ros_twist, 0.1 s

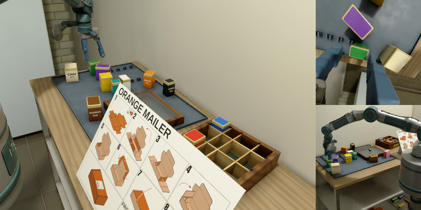R 500 577 100, 0 -1 -100, -100 -10 0, 65. Base. Camera 295 -666 565, 38 77 -51, 91 -42 4

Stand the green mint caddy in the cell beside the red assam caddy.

twist: {linear: {x: 0.007, y: 0.002, z: -0.081}, angular: {x: 0.03, y: 0.01, z: 0.04}}
gripper: {position: 0.065}
cmd_vel: {linear: {x: 0.000, y: 0.000}, angular: {z: 0.00}}
